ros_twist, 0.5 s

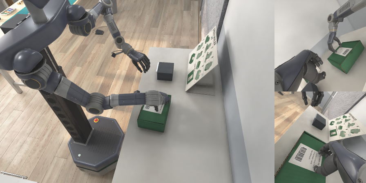R 586 -3 97, 0 1 -100, 21 98 1, 43, tips 15 18 125, 21 76 125, 4 76 125, -12 76 121, -27 78 109. L 446 193 177, 44 -23 -87, -77 40 -50, 26, tips 15 -26 124, 21 -67 126, 4 -67 125, -12 -67 122, -27 -70 109. Base. Camera 709 -662 973, -24 63 -74, 96 26 -8

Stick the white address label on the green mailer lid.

right_twist: {linear: {x: 0.005, y: 0.000, z: -0.028}, angular: {x: 0.00, y: 0.00, z: 0.00}}
right_gripper: {position: 0.042}
right_thumb: {thumb_x: 0.000, thumb_y: 0.000, thumb_z: 0.000}
right_index: {index_x: 0.000, index_y: 0.000, index_z: 0.000}
right_middle: {middle_x: 0.000, middle_y: 0.000, middle_z: 0.000}
right_ring: {ring_x: 0.000, ring_y: 0.000, ring_z: 0.000}
right_little: {little_x: 0.000, little_y: 0.000, little_z: 0.000}
left_twist: {linear: {x: -0.001, y: 0.000, z: 0.001}, angular: {x: 0.00, y: 0.00, z: 0.00}}
left_gripper: {position: 0.027}
left_thumb: {thumb_x: 0.000, thumb_y: 0.000, thumb_z: 0.000}
left_index: {index_x: 0.000, index_y: 0.000, index_z: 0.000}
left_middle: {middle_x: 0.000, middle_y: 0.000, middle_z: 0.000}
left_ring: {ring_x: 0.000, ring_y: 0.000, ring_z: 0.000}
left_little: {little_x: 0.000, little_y: 0.000, little_z: 0.000}
cmd_vel: {linear: {x: 0.000, y: 0.000}, angular: {z: 0.000}}
